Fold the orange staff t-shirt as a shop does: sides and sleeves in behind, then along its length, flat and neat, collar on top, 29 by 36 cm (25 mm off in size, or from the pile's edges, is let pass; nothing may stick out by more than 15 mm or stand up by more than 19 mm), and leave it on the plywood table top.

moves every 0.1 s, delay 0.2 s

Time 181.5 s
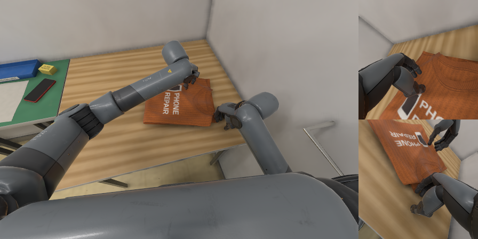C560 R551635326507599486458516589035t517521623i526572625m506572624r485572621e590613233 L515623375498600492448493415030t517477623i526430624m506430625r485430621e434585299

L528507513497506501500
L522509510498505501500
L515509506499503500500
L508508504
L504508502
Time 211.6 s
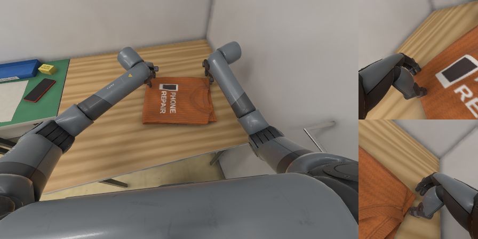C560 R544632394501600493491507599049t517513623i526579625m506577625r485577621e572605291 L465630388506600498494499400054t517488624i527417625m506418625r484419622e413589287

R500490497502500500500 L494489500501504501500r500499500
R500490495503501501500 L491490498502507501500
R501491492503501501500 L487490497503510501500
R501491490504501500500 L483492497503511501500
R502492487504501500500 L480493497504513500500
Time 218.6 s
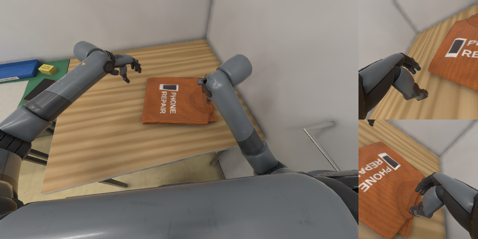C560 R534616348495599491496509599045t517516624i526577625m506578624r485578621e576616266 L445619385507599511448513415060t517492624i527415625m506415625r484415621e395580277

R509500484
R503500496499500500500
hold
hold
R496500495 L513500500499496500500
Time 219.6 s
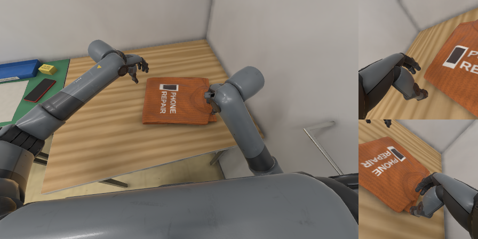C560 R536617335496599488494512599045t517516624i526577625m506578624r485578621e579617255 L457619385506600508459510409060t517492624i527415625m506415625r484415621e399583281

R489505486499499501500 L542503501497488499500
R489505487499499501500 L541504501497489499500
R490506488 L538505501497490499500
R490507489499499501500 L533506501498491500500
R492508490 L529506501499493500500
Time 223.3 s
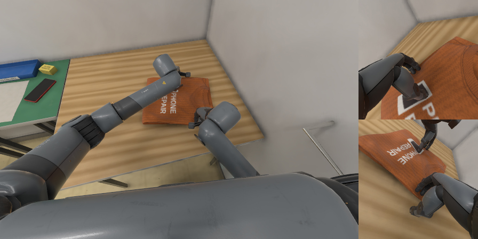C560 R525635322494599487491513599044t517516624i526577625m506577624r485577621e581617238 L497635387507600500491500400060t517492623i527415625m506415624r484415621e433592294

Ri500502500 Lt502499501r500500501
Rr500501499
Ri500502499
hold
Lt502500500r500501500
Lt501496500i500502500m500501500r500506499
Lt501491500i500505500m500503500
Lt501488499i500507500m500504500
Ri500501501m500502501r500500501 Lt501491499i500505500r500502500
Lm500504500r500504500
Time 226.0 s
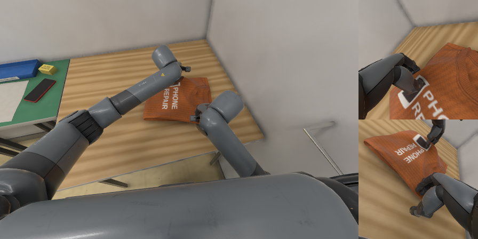C560 R526630322498598478487521597045t517516624i526578625m506578625r485578621e579618244 L499629386506600496482497402008t518461620i525437623m506436623r486437621e432589296

R518499504499493498500 L527497497498510501500r500502499
R525500506499491498500 L532498496498511501500m500501500r500503500
R528500506499490498500 L535498496498512502500t500501500
R529499506500490498500 L535499496497512502500
R526499506500492498500 L531500496498511501500
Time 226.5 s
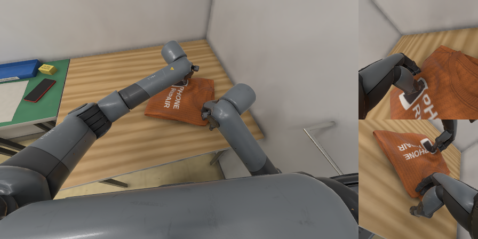C560 R536629324504597476474525593045t517516624i526578625m506578625r485578621e583616246 L512627384503600492464493407012t517467623i525438625m506438624r486441621e439585299

R522500505500493499500 L527499496498510501500
R515501503500495499500 L519499498498508501500t500500501
R508501501 L513500499499507501500
R504503501501499500500 L508503499500505500500
R502506500502499501500 L505506499500504500500r500502499
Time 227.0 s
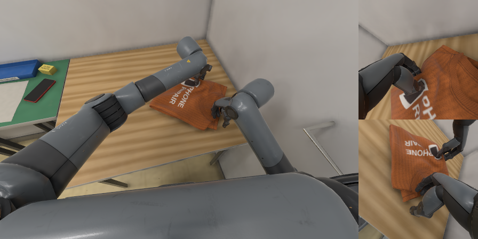C560 R547629326509597476463526589045t517516624i526578625m506578625r485578621e590614245 L527627383499599487447488416014t517469623i525438624m506438624r486442621e452579303

R502507499502499501500 L504508499499503500500m500501500
R502507500502499501500 L503509500499502500500
R501507500502500501500 L501509500500502501500r500501500
R500507500502500501500 L501508499
L500506499500501500500
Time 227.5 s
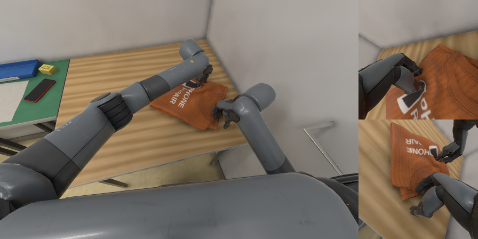C560 R549632327508598479461522589045t517516624i526578625m506578625r485578621e591613241 L529631382497599486442487420014t517469624i525438624m506439624r487444621e456578303

L500503500
hold
R500501500
hold
hold
hold
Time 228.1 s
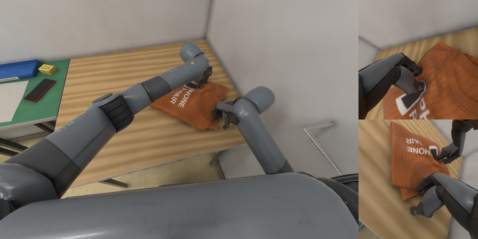C560 R549634327508598481461521590045t517516624i526577625m506578625r485578621e591613239 L530633382497599487441487420013t517469624i525438624m506439624r487444621e457579303

hold
R500497500499500499500
R501493500498500498500
R501491501497501498500
R500489502498502498500
R500487502498502499500
R500485502499504500500
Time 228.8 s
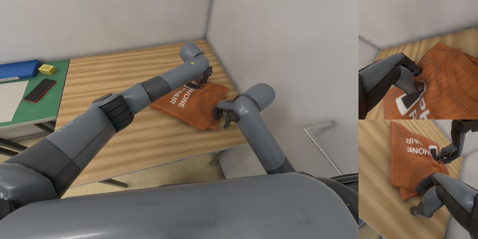C560 R549631327509597478462524589045t517516624i526577625m506578625r485578621e591613242 L530633382497599487441487420013t517469624i525438624m506439624r487444621e457579303

R499485503500506500500
R498485505500508500500
R497487506499509500500
R498489506500508500500
R499494503500505500500
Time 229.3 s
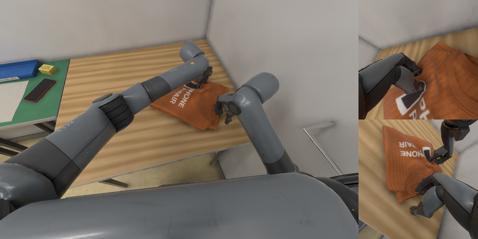C560 R548623328508597476471525592045t517516624i526577625m506578625r485578621e589614249 L530633382497599487441487420013t517469624i525438624m506439624r487444621e457579303

hold
R500500500
hold
hold
hold
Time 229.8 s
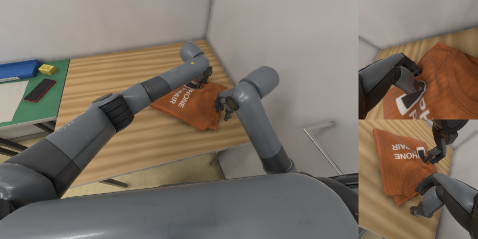C560 R548620330506597475478526594045t517516624i526577625m506578625r485578621e587614252 L530633382497599487441487420013t517469624i525438624m506439624r487444621e457579303

L499500502
L498500503500499499500
L497501504501499499500
L496501505501499500500
L495500506501498500500
L495500506501498499500
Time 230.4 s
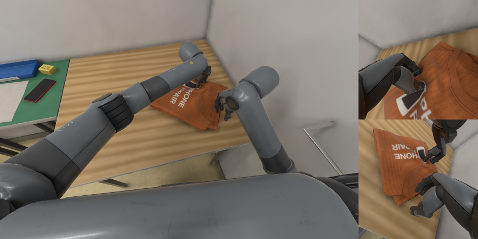C560 R548620330506597475478526594045t517516624i526577625m506578625r485578621e587614252 L529633384498599487442488420013t517469624i525438624m506439624r487444621e457579303

L494501506501498499500
L493500505502497499500
L492500505502497499500
L492500505501497499500
L491500505501497499500
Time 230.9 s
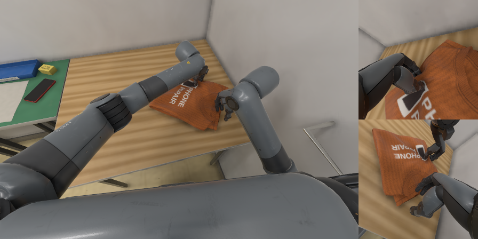C560 R548620330506597475478526594045t517516624i526577625m506578625r485578621e587614252 L525633387500599490445491417013t517469624i525438624m506439624r487444621e455579303

L491500505501496500500e492499501
L490500505501496500500
L489500505501495499500
L487501504501494499500
L487500503501495499500
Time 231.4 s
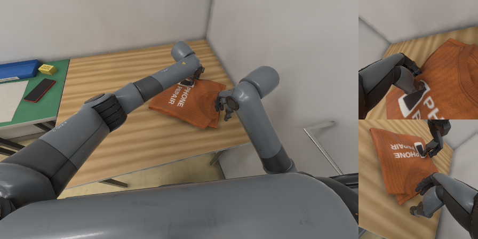C560 R548620330506597475478526594045t517516624i526577625m506578625r485578621e587614252 L520633390501600491451493413013t517469624i525438624m506439624r487444621e452579303

L491500502500497499500
hold
hold
hold
hold
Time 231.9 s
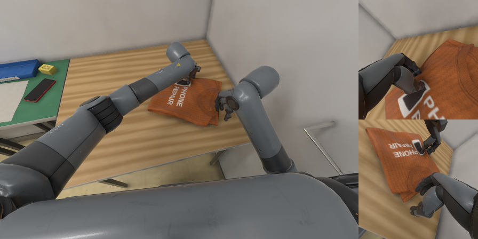C560 R548620330506597475478526594045t517516624i526577625m506578625r485578621e587614252 L516633391503600492457494410013t517469624i525438624m506439624r487444621e448581302

hold
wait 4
L492500501500497500500
L485500501501493499500
L482501502501492499500i500501500
L483501501501493499500
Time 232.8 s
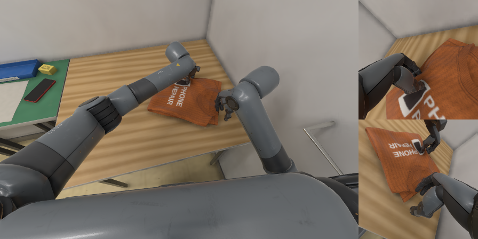C560 R548620330506597475478526594045t517516624i526577625m506578625r485578621e587614252 L514632391504600493460495409013t517469624i525438624m506439624r487444621e447581302

L484500501501493499500
L484500500500493500500t500499499
L485500500501494500500
L485501499501494500500
L485500499501494500500t500499500
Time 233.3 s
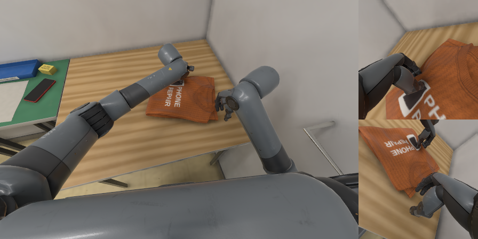C560 R548620330506597475478526594045t517516624i526577625m506578625r485578621e587614252 L505632392506600495472497404013t517468624i525439625m506439624r487444621e441585300

L486500499501494499500
L487500499501495499500
L487500499501495500500
L488501499500495500500
L489500499500496500500
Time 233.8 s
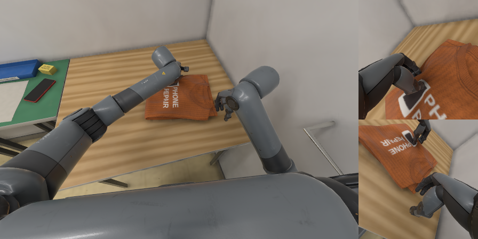C560 R548620330506597475478526594045t517516624i526577625m506578625r485578621e587614252 L497633391507600498483499401012t517468623i525439625m506439624r487444621e435588297

L490500498501496500500
L492500498501497500500
L495500499500498500500
hold
hold
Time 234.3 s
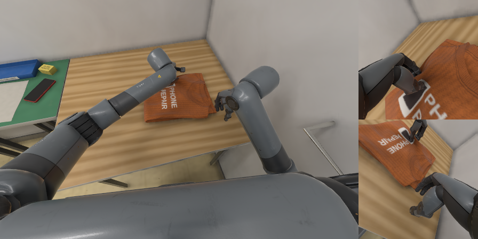C560 R548620330506597475478526594045t517516624i526577625m506578625r485578621e587614252 L492633391507600499490500400012t517468623i525439625m506439624r487444621e432590295

hold
hold
L500500500
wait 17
L500501500
L500503500
L500503500
L500502500
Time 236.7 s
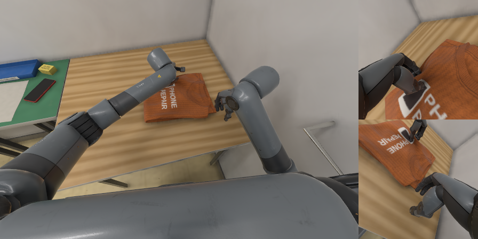C560 R548620330506597475478526594045t517516624i526577625m506578625r485578621e587614252 L492633391507600499491500400012t517468623i525439625m506439624r487444621e432590295

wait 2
Lm500500501
L500501501500499500500t500506501i501494501m500494502r499492501
L499501502500498500500t500516501i502484501m500485501r499484501
L499501503500498500500t500521500i502479500m500480500r498474500
L499500503500498500500t500519499m500482499
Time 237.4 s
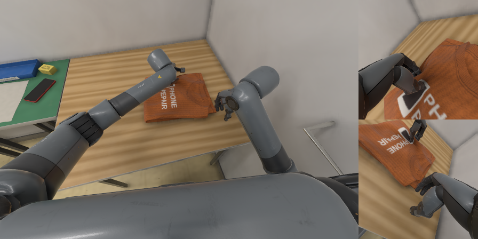C560 R548620330506597475478526594045t517516624i526577625m506578625r485578621e587614252 L492634391507600499491500400014t517469624i525438625m506438625r486442621e432590295

L500499503501498500500t499514499i501489499m500486499r499488499
L500499502501498500500t499509499i500496500m500494500
L500500502500498500500t500503500i500499500m500499500
L499500503500498500500t500498500i500501500m500502500
L499500503500498501500t500495500m500501500r500502500
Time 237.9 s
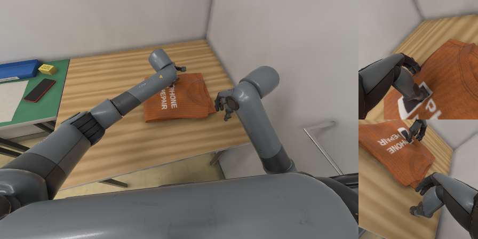C560 R548620330506597475478526594045t517516624i526577625m506578625r485578621e587614252 L492634392507600500495500400062t517493623i527415625m506414625r484416621e433590295

L499501502500498500500t500490500i500503500m500501500r500504500
L500501502500498500500t501486500i500506500m500503500
L500501502500497500500i500506500r500503500
L500501503t500494500m500504500r500504500
L499501503500498500500i500503500m500504500r501506500
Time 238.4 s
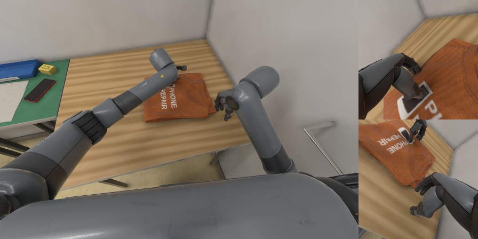C560 R548620330506597475478526594045t517516624i526577625m506578625r485578621e587614252 L491634394507600500499500400051t517485623i527418625m506416625r484419621e435589296

L499501503500498500500m500504500
L499501503501498500500t500499500r500504500
L499501503501498500500i500501500m500502500r500503500
L500501502500498500500r500503500
L500501501m500501500
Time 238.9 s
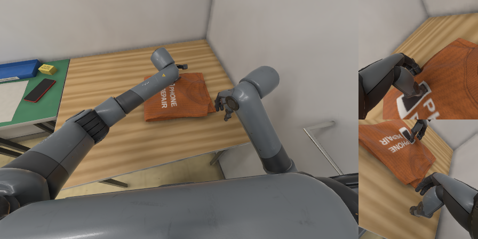C560 R548620330506597475478526594045t517516624i526577625m506578625r485578621e587614252 L491634395507600500503500400042t517481624i526423625m506421625r485426621e436589297

hold
Lm500501500
hold
Lt500499500
Li500501500r500501500
L500501501t500501500i500499500m500498500r500498500
L500501502t500508500i501492500m500492500r499489501
L500500502t500515500i501485500m500486500r499485501
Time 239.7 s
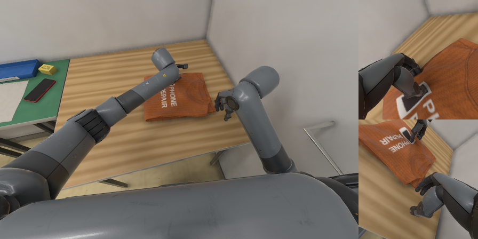C560 R548620330506597475478526594045t517516624i526577625m506578625r485578621e587614252 L491635396507600500505500400042t517482624i526424625m506423625r485429621e437589297

L500501502t500515500i501485500m500487500r499485500
L500501502t500513499r499488499
L500500501t500509499
L500500501t500507499
L500500502m500499500
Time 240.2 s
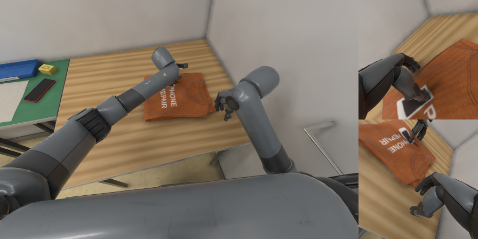C560 R548620330506597475478526594045t517516624i526577625m506578625r485578621e587614252 L491635397507600500505500400074t517499624i528407625m506408625r483409621e438588297

L500500502
L499500502t500501500
Lt500499500
hold
Lt500498500
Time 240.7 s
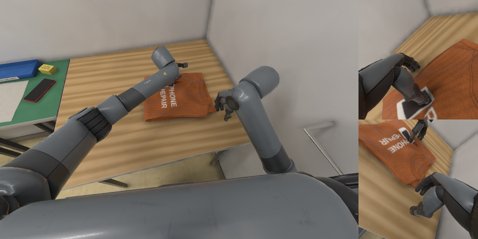C560 R548620330506597475478526594045t517516624i526577625m506578625r485578621e587614252 L491635398507600500505500400080t517504623i528407625m506407625r483407621e438588298

L500501500t500498500
Lt500497501
hold
L500499500t500497501
L500497500t500497500
L500496500
L500495500
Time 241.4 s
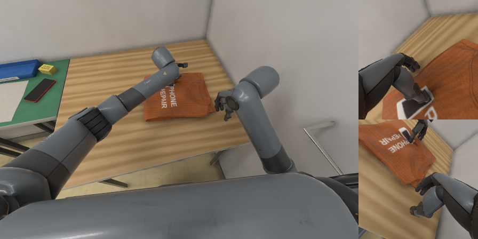C560 R548620330506597475478526594045t517516624i526577625m506578625r485578621e587614252 L491634398507600500505500400077t517501624i528407625m506407625r483407621e439588298

L500494500
L500494500t500501500
L500494500
L500495500
L500496500
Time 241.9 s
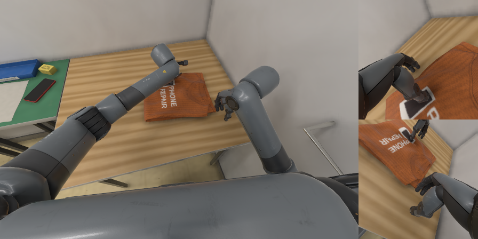C560 R548620330506597475478526594045t517516624i526577625m506578625r485578621e587614252 L491632398507600500505500400075t517499624i528407625m506407625r483407621e438587298

hold
hold
hold
L500495500
L500490500
L500486499500501500500
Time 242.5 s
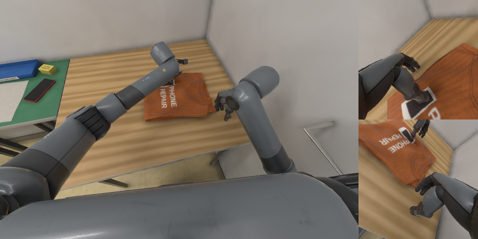C560 R548620330506597475478526594045t517516624i526577625m506578625r485578621e587614252 L491630398507600500505500400076t517499624i528407625m506407625r483407621e438587298

L499484499
L498482499500502501500
L497481498500504501500
L494480497500505500500
L491480495500506500500
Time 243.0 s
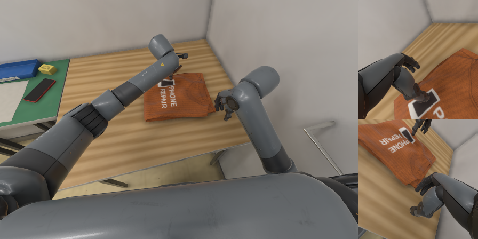C560 R548620330506597475478526594045t517516624i526577625m506578625r485578621e587614252 L491623397506600501503500400076t517499624i528407625m506407625r483407621e436585299

L488481494499507501500
L487483494499507501500
L488485495500507501500
L490489496500506501500
L494493497500504500500
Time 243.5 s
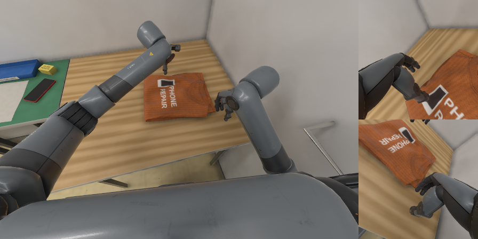C560 R548620330506597475478526594045t517516624i526577625m506578625r485578621e587614252 L485612395505600500491500400076t517499624i528407625m506407625r483407621e429583299

hold
L500500500
hold
L502500500
R500500502501499500500 L509501499499502500500e503496504
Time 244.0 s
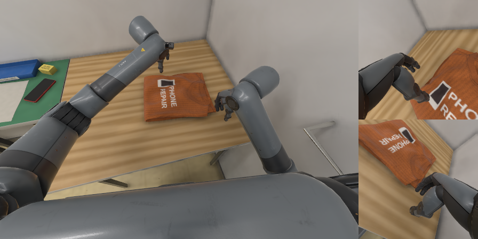C560 R548620330506597475478526594045t517516624i526577625m506578625r485578621e587614252 L483609394505600500485501401076t517499624i528407625m506407625r483407621e426582298

R500500505502498500500 L518503498498505500500
R501501507502498500500 L524505498498506500500
R501501508502498501500 L527506498498506500500
R501502508503498501500 L528507497498507500500
R501503507503498501500 L529507497497507500500
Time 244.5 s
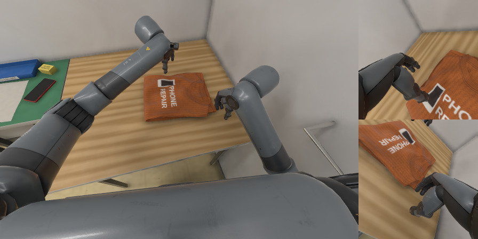C560 R548620332507597477476524594045t517516624i526577625m506578625r485578621e588614253 L489610393505600497479498402076t517499624i528407625m506407625r483407621e429581300

R501504507503498501500 L528508497497507500500
R501505508502497501500 L528510497498507500500
R501505507502498501500 L526511498499507500500
R500505506502498501500 L524512498498506500500
R500506505502499500500 L521512498498504500500
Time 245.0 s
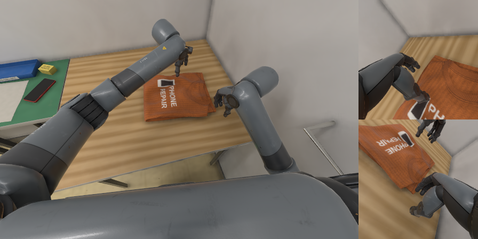C560 R548622336506598482471519594045t517516624i526577625m506578625r485578621e588614253 L505615391504600492466493406076t517499624i528407625m506407625r483407621e439579303

R500507504502499500500 L518511499499503500500
R500507503 L513512500500502500500
R500507502 L510512500
R499508501 L507512500
R499509500 L506512500
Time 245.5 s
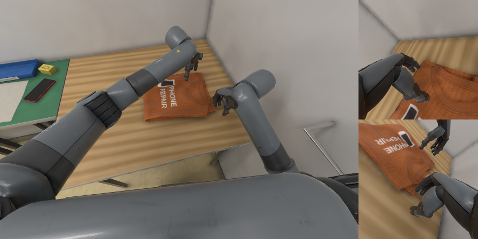C560 R548626339505599485469516594045t517516624i526577625m506578625r485578621e589614251 L516621391503599489459491409076t517499624i528407625m506407625r483407621e449578304

R500509500 L504512501
R500509501 L504512500
R500508501 L502510500
R500507500 L501509500
L500505500
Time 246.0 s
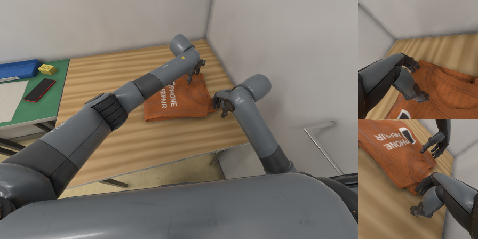C560 R548631340505599485469516594045t517516624i526577625m506578625r485578621e589614250 L519628391503599489459491409076t517499624i528407625m506407625r483407621e453579303

hold
hold
R500501500
R500504500
R499506500
R499505500
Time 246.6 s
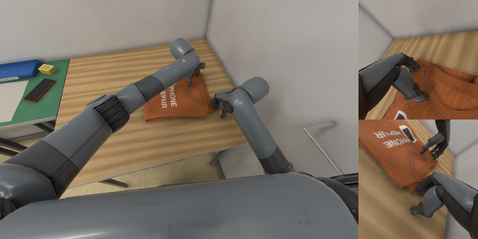C560 R548633340505599485469516594045t517516624i526577625m506578625r485578621e589614249 L520631391503599489459491409076t517499624i528407625m506407625r483407621e453580303

R500503500
R500503500
hold
hold
hold
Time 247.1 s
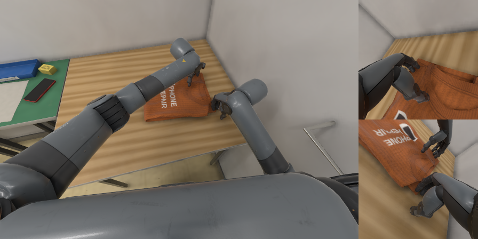C560 R548635340505599486469515594044t517516624i526577625m506578625r485578621e588614248 L520631391503599489459491409076t517499624i528407625m506407625r483407621e453580303

R500502499
hold
Ri500501500
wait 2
Ri500501500 L500503500
L500505500
L500504500
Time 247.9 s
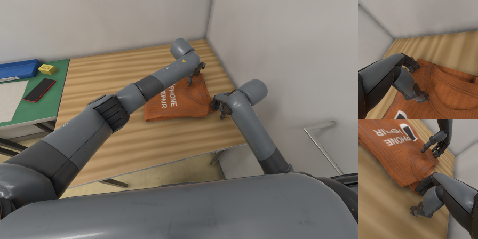C560 R548635340505599486469515594045t517516624i526577625m506578625r485578621e588614248 L520631391503599489459491409076t517499624i528407625m506407625r483407621e453580303

R500502500 L500502500
L500502500
hold
hold
hold
